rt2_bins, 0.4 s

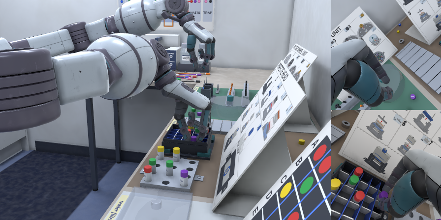R 770 284 61, 3 -1 -100, 100 -4 3, 4, tips 22 41 152, 24 74 154, 9 56 79. L 723 674 201, -1 0 -100, -97 25 1, 1, tips 21 -42 153, 24 -73 155, 9 -55 93. Camera 906 -564 407, -24 92 -30, 97 25 0

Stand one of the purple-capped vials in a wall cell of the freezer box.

0 128 128 128 128 128 128 240 128 123 129 128 133 129 128 128 128 128 128 128 128 128 128 254 128 128 128 128 128 128 128 128 128
